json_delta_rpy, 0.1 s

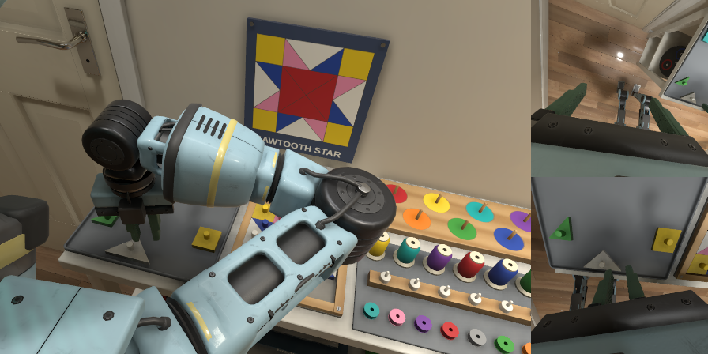R 369 -159 71, -1 1 -100, 25 -97 -1, 23. L 422 223 241, 0 0 -100, 0 -100 0, 110. Camera 29 -382 579, 71 6 -70, 14 -99 6

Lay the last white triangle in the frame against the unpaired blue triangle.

{"right": {"position": {"x": 0.2, "y": 8.4, "z": -3.1}, "rotation": {"roll": 0.4, "pitch": 0.2, "yaw": -1.0}}}
